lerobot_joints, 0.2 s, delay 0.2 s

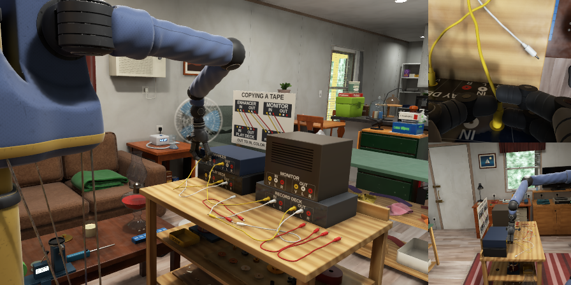R joints 90 8 -113 74 -66 -1 78, 881 55 917, 12 -3 -99, 19 98 0, 0, tips 0 -13 158, 15 4 159, -15 13 160. Torso joints 838. Base. Camera -413 -1041 1319, 77 61 -18, 62 -78 3
{"j1.pos": 89.7, "j2.pos": 7.7, "j3.pos": -113.1, "j4.pos": 73.5, "j5.pos": -66.3, "j6.pos": -1.1, "j7.pos": 78.2, "grip.pos": 0, "thumb_x.pos": 0.0, "thumb_y.pos": -13.5, "thumb_z.pos": 157.7, "index_x.pos": 15.2, "index_y.pos": 4.3, "index_z.pos": 158.8, "middle_x.pos": -15.2, "middle_y.pos": 12.8, "middle_z.pos": 159.7, "t1.pos": 838.3, "forward.pos": 0.0, "left.pos": 0.0, "turn_left.pos": 0.0}

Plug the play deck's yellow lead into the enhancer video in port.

{"j1.pos": 89.7, "j2.pos": 7.7, "j3.pos": -113.0, "j4.pos": 73.5, "j5.pos": -66.4, "j6.pos": -1.2, "j7.pos": 78.1, "grip.pos": 0, "thumb_x.pos": 0.0, "thumb_y.pos": -2.3, "thumb_z.pos": 151.4, "index_x.pos": 15.2, "index_y.pos": -3.6, "index_z.pos": 154.5, "middle_x.pos": -15.2, "middle_y.pos": 2.4, "middle_z.pos": 154.5, "t1.pos": 838.4, "forward.pos": 0.1, "left.pos": 0.0, "turn_left.pos": 0.0}
